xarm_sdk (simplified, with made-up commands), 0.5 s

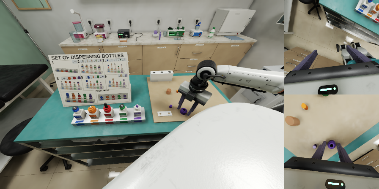R 247 -425 31, 0 0 -100, -99 -15 0, 50. L 330 310 250, 0 0 -100, 0 -100 0, 128. Base. Head -36 46. Camera 135 -47 482, 56 -41 -72, -59 -81 0
right.set_servo_cartesian([247.0, -425.4, 30.9, 179.8, -0.1, -81.4])
right.set_gripper_position(329)
left.set_servo_cartesian([330.2, 310.0, 250.2, 179.9, 0.0, 0.1])
left.set_gripper_position(850)
base.move(0.0, 0.0, 0.0)
head.move(-35.9, 46.0)

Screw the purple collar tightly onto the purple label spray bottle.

right.set_servo_cartesian([246.8, -425.5, 24.1, 179.8, -0.1, -81.4])
right.set_gripper_position(196)
left.set_servo_cartesian([330.1, 309.9, 250.2, 180.0, 0.0, 0.1])
base.move(-0.2, 0.0, 0.0)
